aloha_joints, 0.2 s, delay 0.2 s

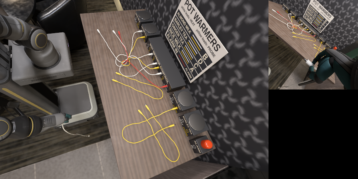R joints 127 30 42 91 19 71 -92, 128 -401 1023, 0 11 -99, 100 -2 0, 1, tips 15 29 90, 16 47 92, 6 38 52. Torso joints 561. Base. Camera 288 -558 1591, 26 34 -90, 94 -31 16
[2.225, 0.515, 0.737, 1.590, 0.331, 1.238, -1.607, 0.01, 0.015, 0.029, 0.090, 0.016, 0.047, 0.092, 0.006, 0.038, 0.052, 0.561, 0.000, 0.000, 0.000]

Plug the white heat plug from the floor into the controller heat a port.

[2.233, 0.525, 0.745, 1.604, 0.322, 1.221, -1.612, 0.00, 0.017, 0.044, 0.082, 0.019, 0.030, 0.079, 0.006, 0.038, 0.052, 0.593, 0.000, 0.000, 0.000]
